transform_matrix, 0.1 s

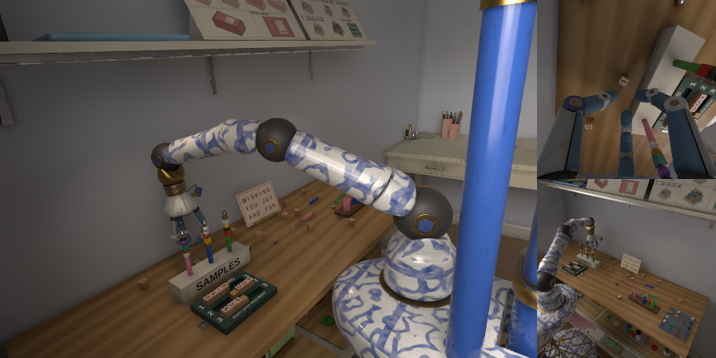R 620 196 100, -9 -6 -99, -98 20 8, 30, tips 0 -23 146, 20 12 147, -20 12 146. Base. Camera -119 653 546, 64 -70 -32, -75 -65 -9
matrix: -0.198 -0.976 -0.091 0.620 -0.977 0.204 -0.057 0.196 0.074 0.077 -0.994 0.100; gripper: 0.030; thumb: 0.000 -0.023 0.146; index: 0.020 0.012 0.147; middle: -0.020 0.012 0.146
base: 0.000 0.000 0.000

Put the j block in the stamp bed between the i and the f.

matrix: -0.202 -0.976 -0.082 0.622 -0.977 0.206 -0.054 0.196 0.070 0.070 -0.995 0.071; thumb: 0.000 -0.023 0.147
